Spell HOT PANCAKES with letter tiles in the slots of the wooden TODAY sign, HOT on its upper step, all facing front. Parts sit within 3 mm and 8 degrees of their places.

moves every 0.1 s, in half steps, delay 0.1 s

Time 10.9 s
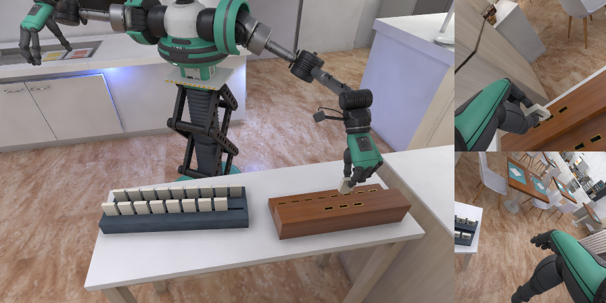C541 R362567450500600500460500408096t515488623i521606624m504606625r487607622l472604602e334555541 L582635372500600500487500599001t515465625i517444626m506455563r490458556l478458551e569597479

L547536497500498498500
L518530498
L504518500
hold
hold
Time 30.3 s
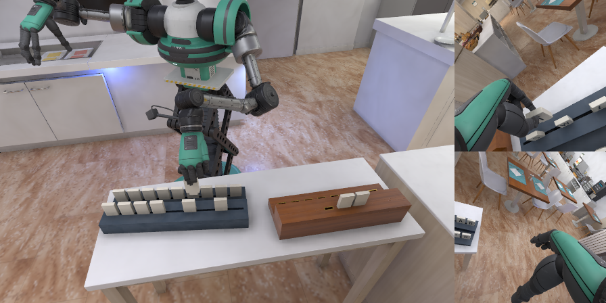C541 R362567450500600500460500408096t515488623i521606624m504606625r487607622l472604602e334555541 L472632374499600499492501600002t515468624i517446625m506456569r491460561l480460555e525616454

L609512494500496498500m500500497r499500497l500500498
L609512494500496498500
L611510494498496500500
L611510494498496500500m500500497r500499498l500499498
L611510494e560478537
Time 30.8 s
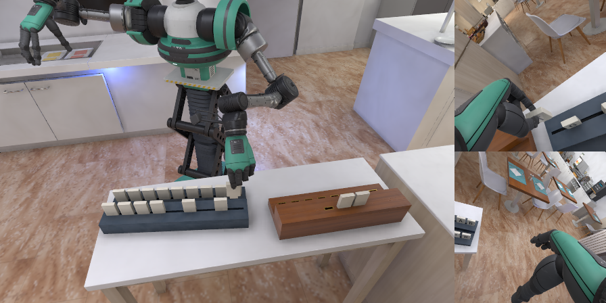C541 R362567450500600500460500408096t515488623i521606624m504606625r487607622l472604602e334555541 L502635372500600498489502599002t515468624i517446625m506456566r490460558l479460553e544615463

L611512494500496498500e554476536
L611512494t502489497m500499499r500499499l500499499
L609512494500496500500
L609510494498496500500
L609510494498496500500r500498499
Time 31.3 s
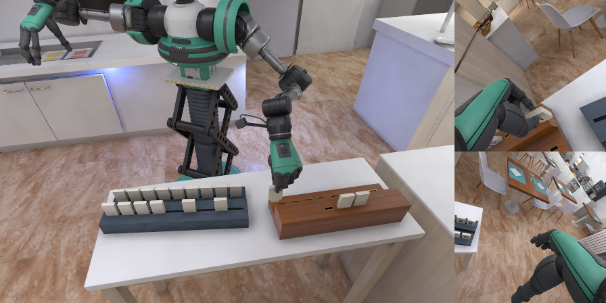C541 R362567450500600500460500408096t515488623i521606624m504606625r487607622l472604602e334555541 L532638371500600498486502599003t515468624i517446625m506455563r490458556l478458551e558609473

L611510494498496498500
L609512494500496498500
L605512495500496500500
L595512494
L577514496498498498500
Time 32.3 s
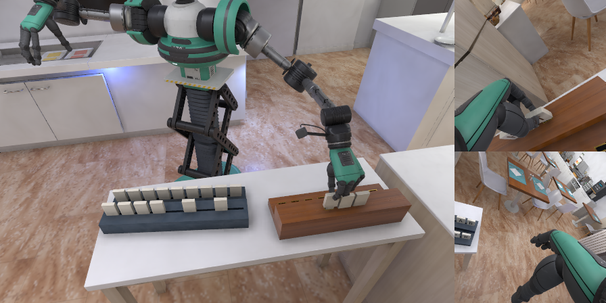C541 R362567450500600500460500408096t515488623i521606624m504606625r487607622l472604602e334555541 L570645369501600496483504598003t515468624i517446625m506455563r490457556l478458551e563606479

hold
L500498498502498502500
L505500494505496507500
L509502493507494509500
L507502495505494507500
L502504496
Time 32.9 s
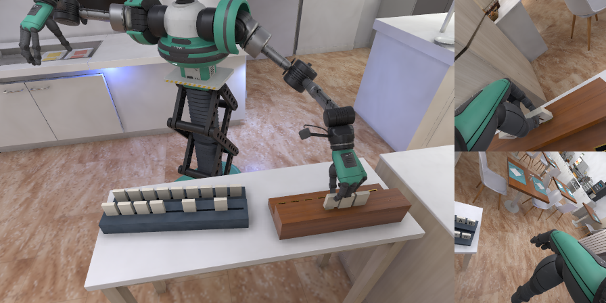C541 R362567450500600500460500408096t515488623i521606624m504606625r487607622l472604602e334555541 L570645368497600499480500598003t515468624i517446625m506455563r490457556l478458551e563605476

L500506500
L500508502
L500508500
L500510500
L500510500
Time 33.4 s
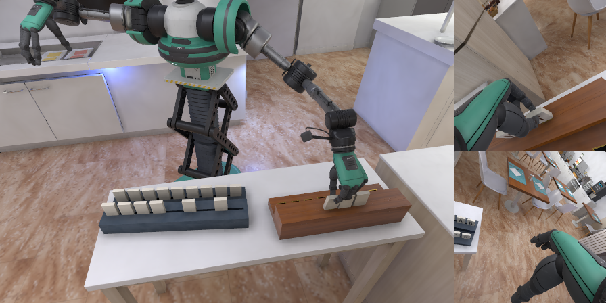C541 R362567450500600500460500408096t515488623i521606624m504606625r487607622l472604602e334555541 L571647367496600500479499598003t515468624i517446625m506455563r490457556l478458551e562605475

L500510500
L500510500
L502514500
L502514500
L502502500i501510497
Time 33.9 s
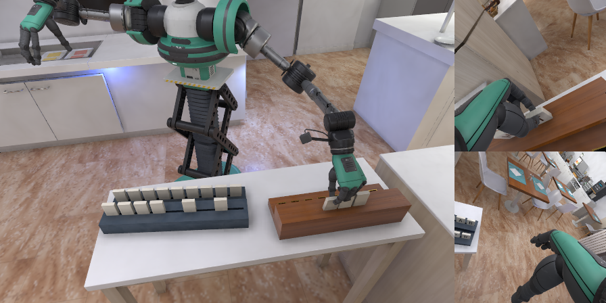C541 R362567450500600500460500408096t515488623i521606624m504606625r487607622l472604602e334555541 L570648367496600499479500598003t515468624i517447625m506455563r490457556l478458551e562606475

hold
hold
hold
hold
hold
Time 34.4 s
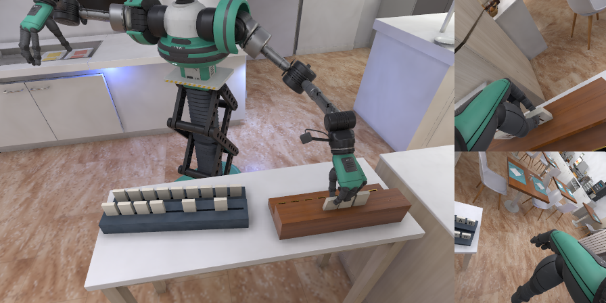C541 R362567450500600500460500408096t515488623i521606624m504606625r487607622l472604602e334555541 L570648367496600500479499598003t515468624i516446626m506455563r490457556l478458551e562606475

L502504502
L504506502498502504500
L506510505493504507500
L506512505
L506516503
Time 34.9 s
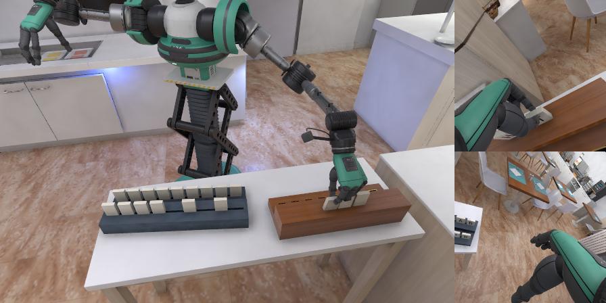C541 R362567450500600500460500408096t515488623i521606624m504606625r487607622l472604602e334555541 L571648367493600497480501598003t515468624i516447626m506455563r490457556l478458551e562607476

L504518500
L502502498500500500500
hold
L504504500
L502504502502500500500
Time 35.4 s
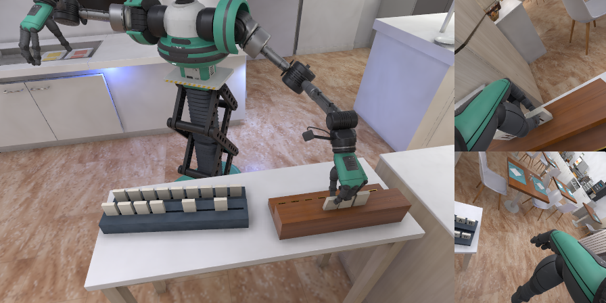C541 R362567450500600500460500408096t515488623i521606624m504606625r487607622l472604602e334555541 L571648367492600496481503598003t516468624i516446626m506455563r490457556l478458551e562607477

hold
hold
hold
L502506500502502500500
L502510500502504500500
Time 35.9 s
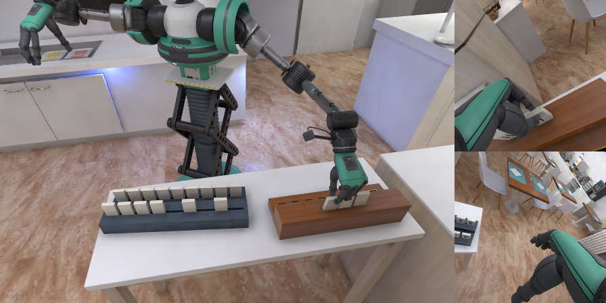C541 R362567450500600500460500408096t515488623i521606624m504606625r487607622l472604602e334555541 L571648367492600496481502598003t516468624i516446626m506455563r490457556l478458551e562607477

L502512500502504500500
L502514500
L502518500
L504520502t499490497i502511495
L502502498500500500500
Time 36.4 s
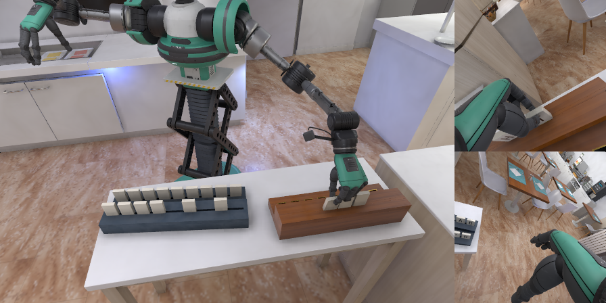C541 R362567450500600500460500408096t515488623i521606624m504606625r487607622l472604602e334555541 L571648367492600497483502599002t516468624i516446626m506455563r490457556l478458551e561607476

L502500500
hold
L502502500
hold
hold
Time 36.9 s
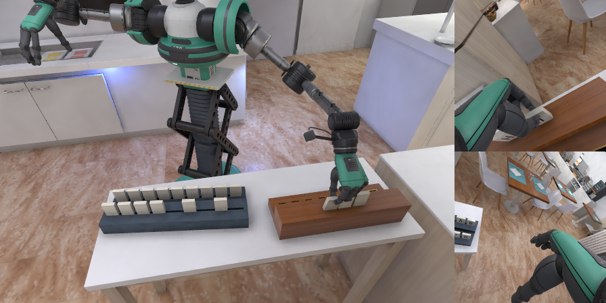C541 R362567450500600500460500408096t515488623i521606624m504606625r487607622l472604602e334555541 L571648367492600497483502599003t515469624i516447625m506455563r490457556l478458551e562607476

L502502500
L502506502
L500510504498502500500
L500514502
L502516500
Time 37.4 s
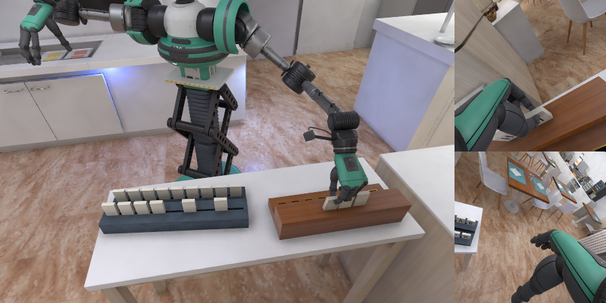C541 R362567450500600500460500408096t515488623i521606624m504606625r487607622l472604602e334555541 L571649368492600496483502599003t516469624i516447625m506455563r490457556l478458551e562607477

hold
L502502498500500500500
Lt499488497i502509497
hold
hold
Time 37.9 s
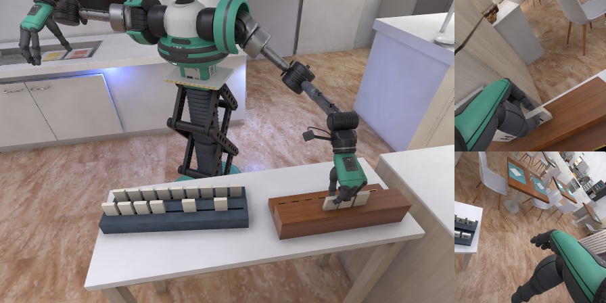C541 R362567450500600500460500408096t515488623i521606624m504606625r487607622l472604602e334555541 L571649367492600496484503599003t516469624i517447625m506455563r490457556l478458551e562607477

L502504502
hold
L502500498
hold
hold
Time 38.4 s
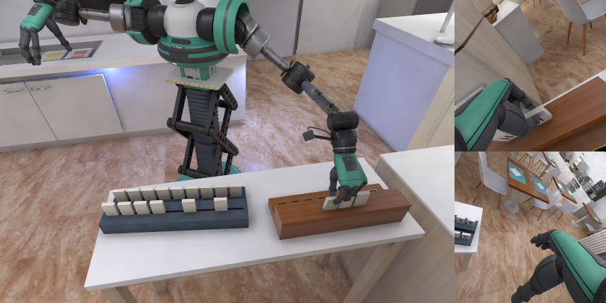C541 R362567450500600500460500408096t515488623i521606624m504606625r487607622l472604602e334555541 L571648367492600496484503599003t516468624i517446625m506455563r490457556l478458551e562607477

L500502500
L500500500
hold
hold
hold
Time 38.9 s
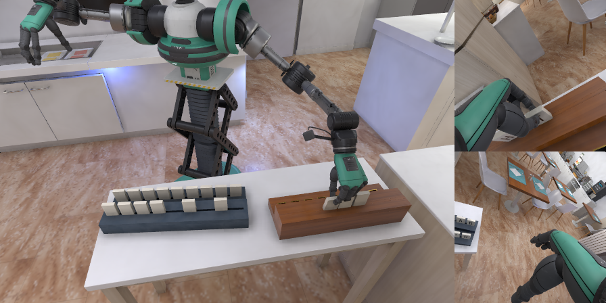C541 R362567450500600500460500408096t515488623i521606624m504606625r487607622l472604602e334555541 L571648367492600496484503599003t516468624i517446625m506455563r490457556l478458551e562607477

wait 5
Lt500493498i501508497
L502504502t500498500i500502500
L502506502502500500500t500501500i500499500
Lt500501500i500498500
L500504500t500502500
Lt500502500i500497500
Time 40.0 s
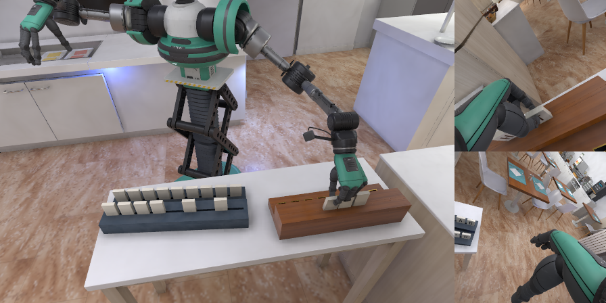C541 R362567450500600500460500408096t515488623i521606624m504606625r487607622l472604602e334555541 L571649368492600496484502599005t516470624i517444626m506455563r490457556l478458551e562607477

Lt500507500i499491500m500500502r500501502l500501501
Lt499506500i498490500m500499504r500504503l501503503
Lt499503500m500500505r500501505l501502505
L500500500t500498500m500503506r500501504
Lm500503505r499499505l500500502
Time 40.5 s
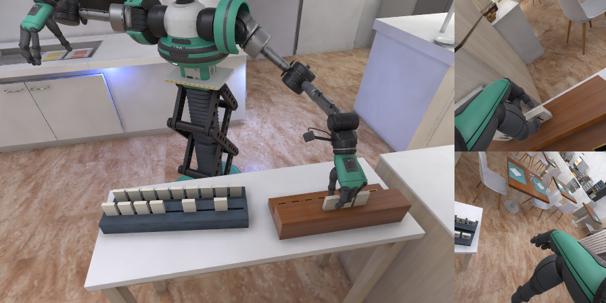C541 R362567450500600500460500408096t515488623i521606624m504606625r487607622l472604602e334555541 L571649368492600497484502599016t515476624i516434626m506455567r490460559l479461553e562607477

Lt500498500m500501504r500501505l500500503
L500498500m500499503
L500496500m500500502r500500502l500500503
L500492500m500500502r500500501
L500480500
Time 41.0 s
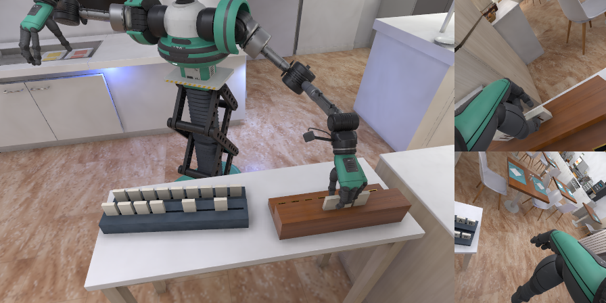C541 R362567450500600500460500408096t515488623i521606624m504606625r487607622l472604602e334555541 L571649368492600497484502599013t515473624i515433626m506457573r490460565l479461558e562607477

L498468502m500499501
L488456503
L467454505
L437464509500502498500
L410480516
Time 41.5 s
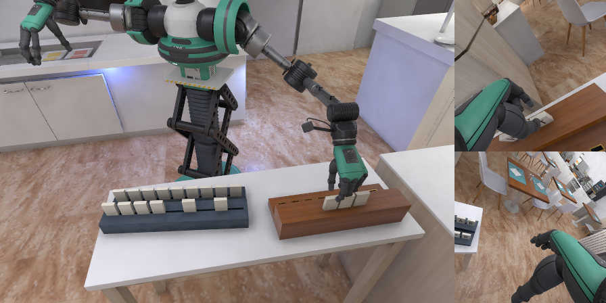C541 R362567450500600500460500408096t515488623i521606624m504606625r487607622l472604602e334555541 L568640368492600496484502599014t515473624i515433626m506456574r490460566l478461559e563606477

L395492519
L389498518500504500500
L387500518502504500500
L387498518502504500500
L389498518e486506484
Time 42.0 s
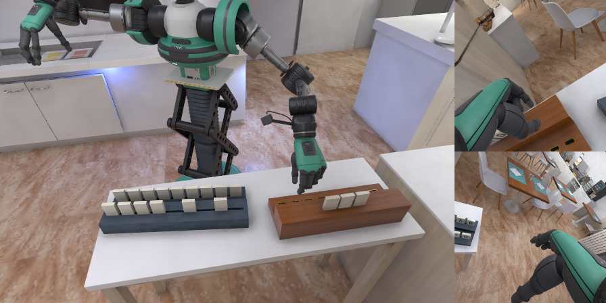C541 R362567450500600500460500408096t515488623i521606624m504606625r487607622l472604602e334555541 L537638373494600497486502599014t515473624i515433626m506456574r490460566l478461559e560610478

L389500520502504498500
L389498520
L387498518500504500500
L387498518500504500500
L389500518
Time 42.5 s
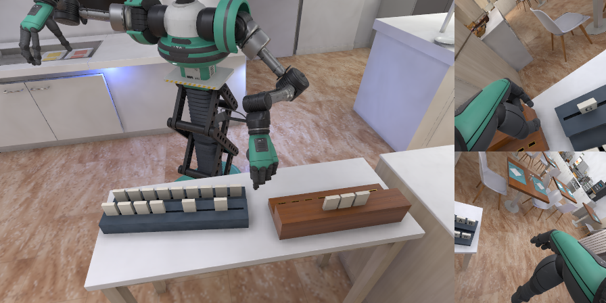C541 R362567450500600500460500408096t515488623i521606624m504606625r487607622l472604602e334555541 L507638378495600498489501599014t515473624i515433626m506456574r490460566l478461559e552614471

L389500520502502498500
L387498520502504498500
L387498518500504498500
L389498518
L389498520500504500500
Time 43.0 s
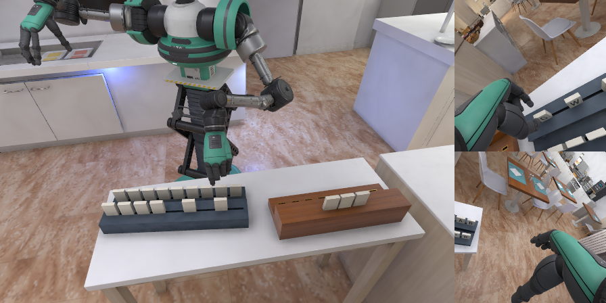C541 R362567450500600500460500408096t515488623i521606624m504606625r487607622l472604602e334555541 L480638383497600499491501600014t515473624i515433626m506456574r490460566l478461559e538619463

L389498520500504498500
L389500520
L389500520500502500500e420500475
L389502520500504500500
L391508518500504498500
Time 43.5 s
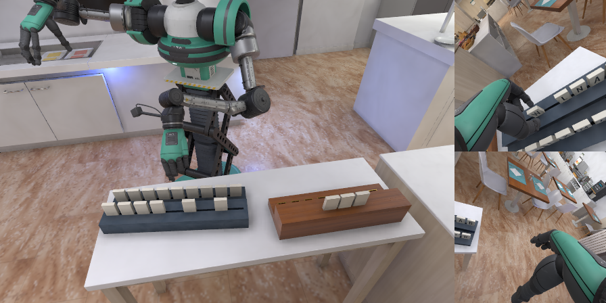C541 R362567450500600500460500408096t515488623i521606624m504606625r487607622l472604602e334555541 L451638388499600500493500600014t515473624i515433626m506456574r490460566l478461559e517621456

L391516518500504498500
L395526519
L406542518500502500500
L420556515500502500500
L444568512500502500500
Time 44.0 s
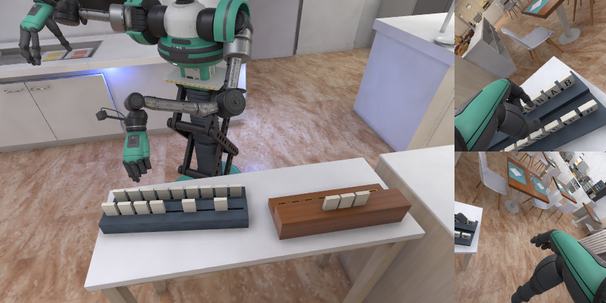C541 R362567450500600500460500408096t515488623i521606624m504606625r487607622l472604602e334555541 L422645393500600501496499600014t515473624i515433626m506456574r490460566l478461559e494619455

L465570506
L486556502
L496536502
L502516500
L502504500
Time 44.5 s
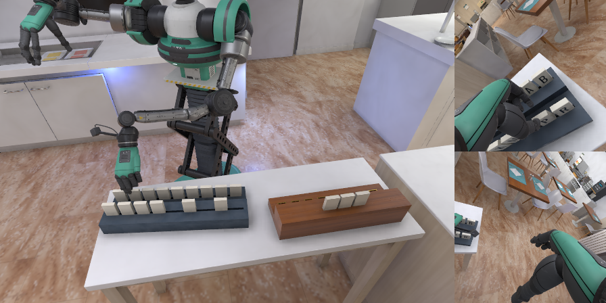C541 R362567450500600500460500408096t515488623i521606624m504606625r487607622l472604602e334555541 L413660394501600501497499600014t515473624i515433626m506456574r490460566l478461559e487621459

hold
hold
L500518500t500496500i500505500e504498498
L500536502t500495500i500506500
L500536500i500506500
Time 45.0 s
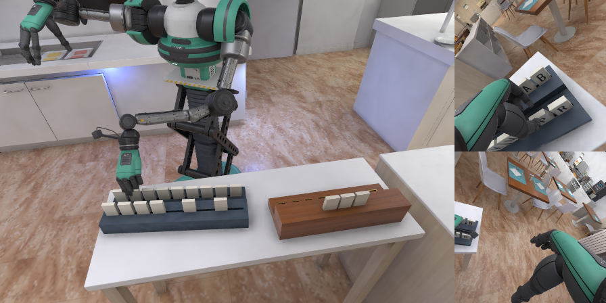C541 R362567450500600500460500408096t515488623i521606624m504606625r487607622l472604602e334555541 L413663394500600501496499600011t515472624i515435626m506456574r490460566l478461559e488621459

L500524500t500496500i501506500
Lt500496500i501506500
L500502502t500496500i501506500
Lt500501500i501507500
L500498500t500497499i500505498
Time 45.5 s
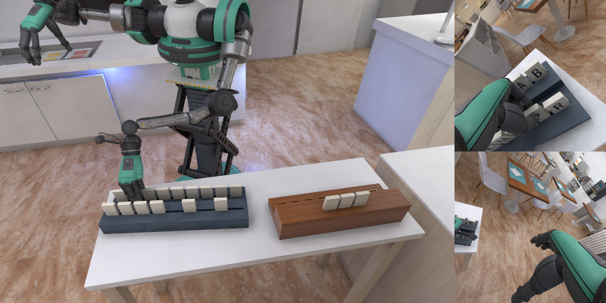C541 R362567450500600500460500408096t515488623i521606624m504606625r487607622l472604602e334555541 L413667394500600501496499600003t515467625i516443626m506456574r490460566l478461559e488622460

L500486500t501491497i501508496m500500498r500500498l501500499
L500468500t501485495i501510495m500500497r500500497l501500497
L502440500t501486496m500500497
L502416498m500500497r500500497
L510402499498500500500t501489497m500500497r500500497l500500498
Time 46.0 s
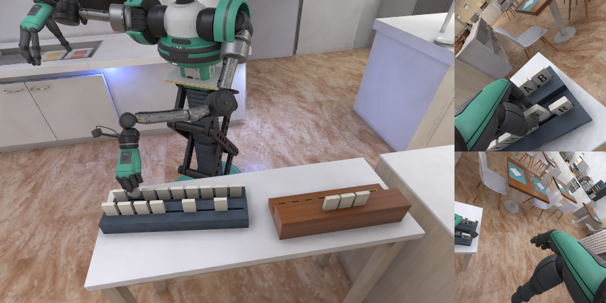C541 R362567450500600500460500408096t515488623i521606624m504606625r487607622l472604602e334555541 L413656394500600500497500600001t515466624i516444625m507456571r490460563l479461556e488620458

L524400501m500500497l501499498
L552414500500498500500m500500497r500500497l501499498e543482470
L577434498m500500497l500499498e570484467
L599462499m500500497r500499497l500500498e586498483
L609484500502498500500e593512500
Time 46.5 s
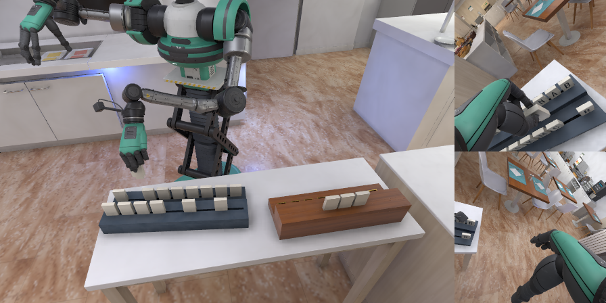C541 R362567450500600500460500408096t515488623i521606624m504606625r487607622l472604602e334555541 L426636394500600499496501600001t515466624i516445625m507456567r491460559l479460553e497617452

L613496500m500500497l500499498e595512512
L615502500500496498500r499499498e597508518
L615500500
L613502500m500499499r499499499
L613500500502498500500
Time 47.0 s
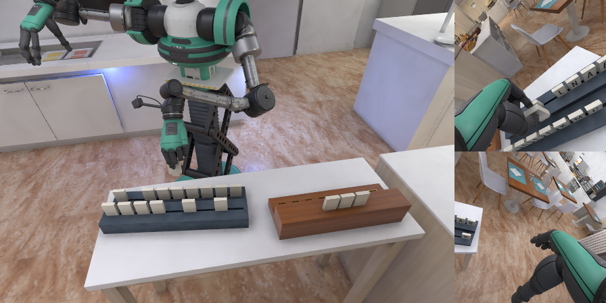C541 R362567450500600500460500408096t515488623i521606624m504606625r487607622l472604602e334555541 L459635395500600499494501600001t515466624i516445625m507456564r490458556l478459551e528619458

L613500500
L613502500500496500500
L613502500
L613500500
L613500500500498498500e576468557
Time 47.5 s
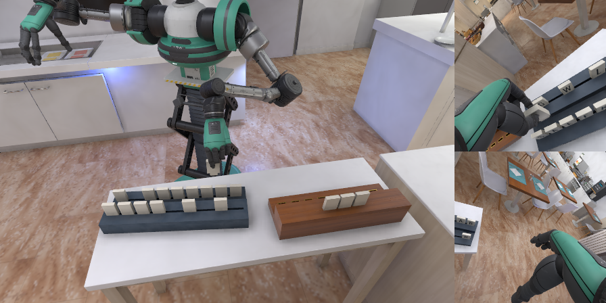C541 R362567450500600500460500408096t515488623i521606624m504606625r487607622l472604602e334555541 L486635395500600499492501600002t515466624i516445625m507455563r490458556l478459551e548614467

L613500500500496498500e566472561
L613500500e553478566
L615498500500498500500e539490569
L615500500498496500500
L615500500
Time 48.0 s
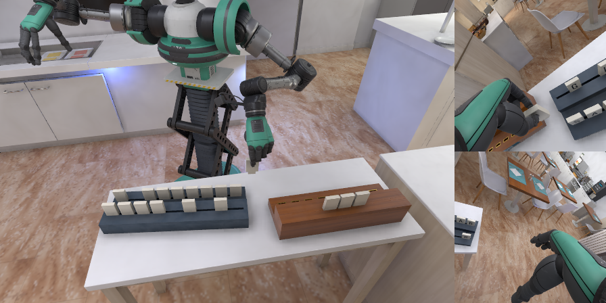C541 R362567450500600500460500408096t515488623i521606624m504606625r487607622l472604602e334555541 L516635395499600498490502600002t515466624i516445625m507455563r490458556l478459551e565608484

L613498500500496498500
L613500500
L613500500500498498500
L612500502498498498500
L612502502t502488497r500499499
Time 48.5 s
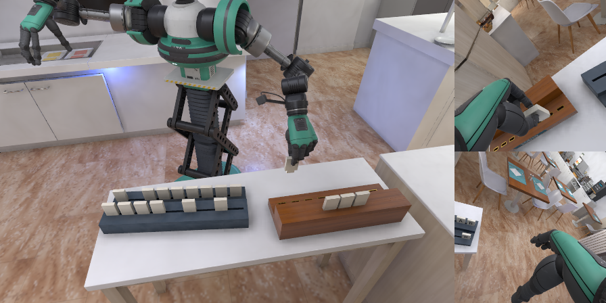C541 R362567450500600500460500408096t515488623i521606624m504606625r487607622l472604602e334555541 L547635395500600498488502599002t515466624i516445625m507455563r490458556l478459551e566611498

L611502500500496500500
L611500500
L611500500500498498500
L612500502498498498500e510484499
L610502502
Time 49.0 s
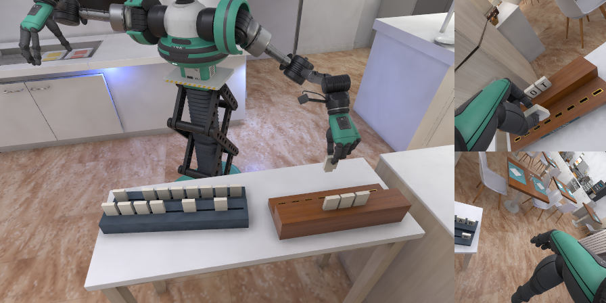C541 R362567450500600500460500408096t515488623i521606624m504606625r487607622l472604602e334555541 L580635395500600497486503599002t515466624i516444625m507455563r490457556l478458551e568609502

L610508502500496498500
L609518500
L604528501
L595544500498498498500
L582558501
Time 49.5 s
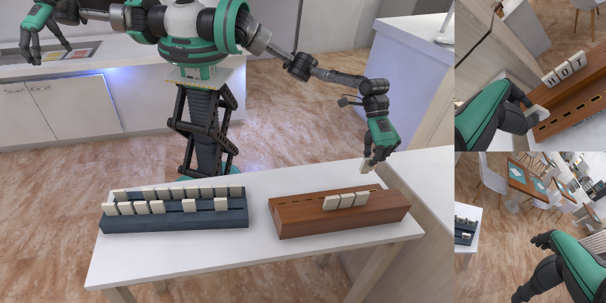C541 R362567450500600500460500408096t515488623i521606624m504606625r487607622l472604602e334555541 L606640396500600497485503599002t515466624i516444625m507455563r490457556l478458551e569606497

L558570502
L534572502
L516560500
L504538498
L500518500
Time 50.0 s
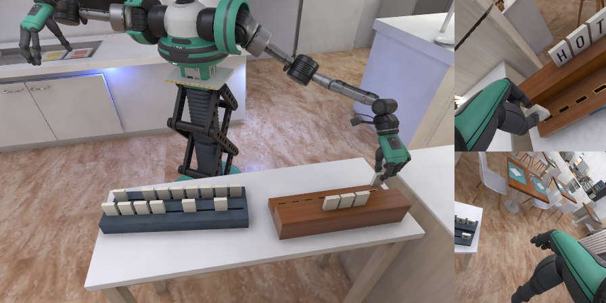C541 R362567450500600500460500408096t515488623i521606624m504606625r487607622l472604602e334555541 L618657396501600496484504599002t515466624i516444625m507455563r490457556l478458551e568606490

hold
hold
hold
L498502498
L498504496502500500500
L498506496
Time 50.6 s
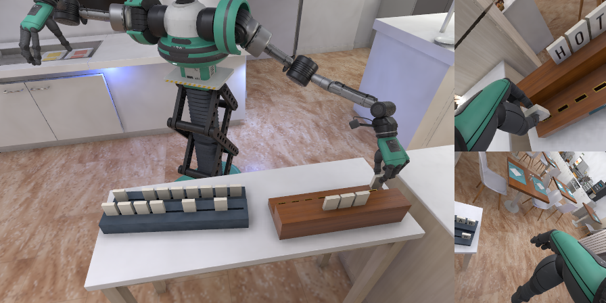C541 R362567450500600500460500408096t515488623i521606624m504606625r487607622l472604602e334555541 L618658396501600496484504599002t515466624i516444625m507455563r490457556l478458551e567606490

L498508498502500500500
L500510500
L500510500
L500510500
L500512500
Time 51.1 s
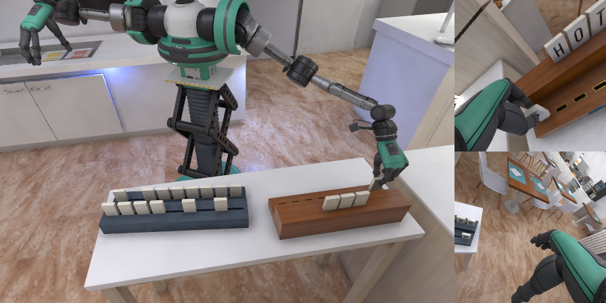C541 R362567450500600500460500408096t515488623i521606624m504606625r487607622l472604602e334555541 L618661395501600498484502599002t515466624i516444625m507455563r490457556l478458551e567606488

L500510500t502488496i502510497
L500510500
L500508500
hold
hold
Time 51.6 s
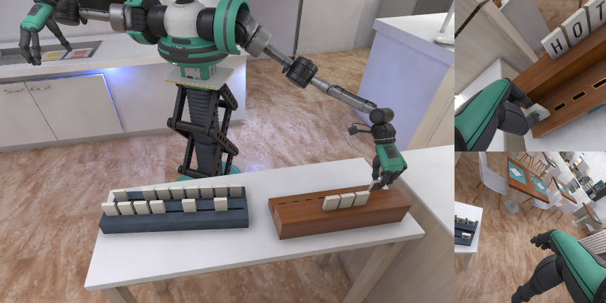C541 R362567450500600500460500408096t515488623i521606624m504606625r487607622l472604602e334555541 L618664395501600498484502599001t516465624i517443626m507455563r490457556l478458551e566607487

Lt501492498i501509497
L500502500t500497499i500503499
Lt500501500i500499500
Lt500501500
Lt500501500i500498500
L500502500t500502500i500497500
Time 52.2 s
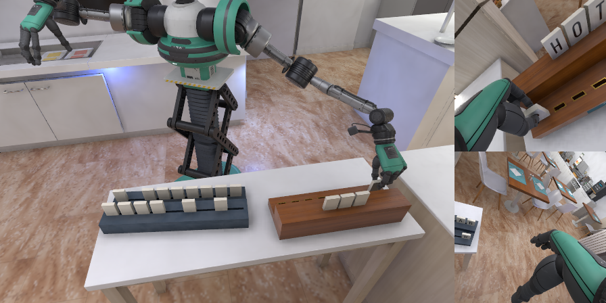C541 R362567450500600500460500408096t515488623i521606624m504606625r487607622l472604602e334555541 L618664395501600498484502599004t515467624i516442626m507455563r490457556l478458551e566607487

Lt500506500i499492500m500500502r500501501l500501501
Lt500507500i499491500m500499504r500503503l501502503
Lt500505500i499494499m500500505r500502506l500502505
Lt500501500m500502507r500501504
Lr500500503
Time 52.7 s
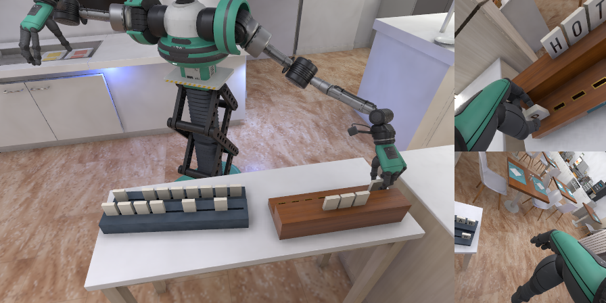C541 R362567450500600500460500408096t515488623i521606624m504606625r487607622l472604602e334555541 L618664395501600498484502599015t515474624i516433625m507455568r490460560l478461555e566607487

L500498500r500499504l501500502
Lm499500502
L500498500i499500501m499500502r500499503l501500502
L500494500m500500502r500500502l500500502
L500482500
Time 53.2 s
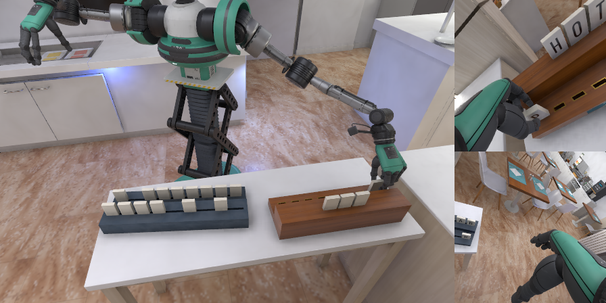C541 R362567450500600500460500408096t515488623i521606624m504606625r487607622l472604602e334555541 L618664395501600498484502599013t515473624i515433626m506457573r490459565l479461558e566607487

L498470500r500501501
L490456501
L474446501i500500499
L443454502500502500500e508504541
L415468501
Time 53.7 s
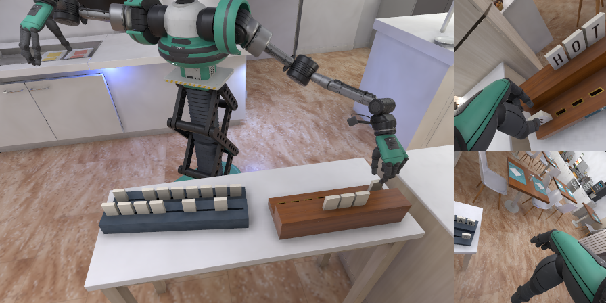C541 R362567450500600500460500408096t515488623i521606624m504606625r487607622l472604602e334555541 L614654395501600498484503599013t515473624i515433625m507457574r490460566l478461559e568606491

L399482503500502502500
L391492502500504502500
L389498500502504502500
L389498500502504502500
L387498502500504502500
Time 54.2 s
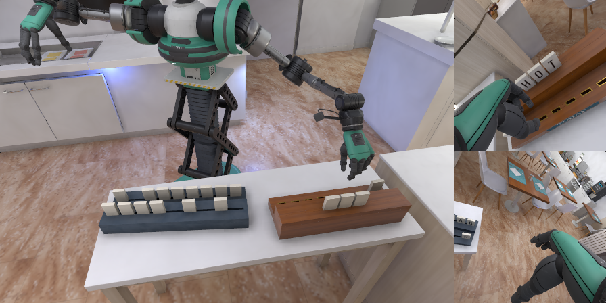C541 R362567450500600500460500408096t515488623i521606624m504606625r487607622l472604602e334555541 L586650396501600498486502599013t515473624i515433625m507457574r490460566l478461559e566611502

L387500502500504502500e493512513
L389500502502504502500
L389498502502504502500
L389498500500504502500
L389500500500504500500
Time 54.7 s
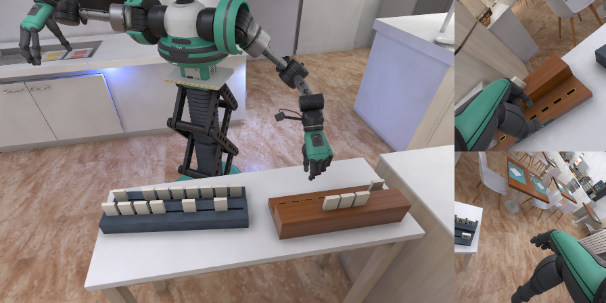C541 R362567450500600500460500408096t515488623i521606624m504606625r487607622l472604602e334555541 L556650396500600499490501599013t515473624i515433625m507457574r490460566l478461559e563615505

L389500502502504500500
L389498502502504502500
L389498502500504502500e490508467
L387498502500504502500
L389500502502504500500
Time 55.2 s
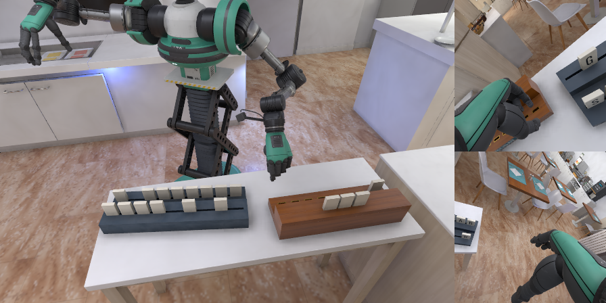C541 R362567450500600500460500408096t515488623i521606624m504606625r487607622l472604602e334555541 L523650397500600499493501600013t515473624i515433625m507457574r490460566l478461559e559619496

L389500502502504500500
L389506502500504502500
L391512502500504502500
L405524502500504500500
L425536502
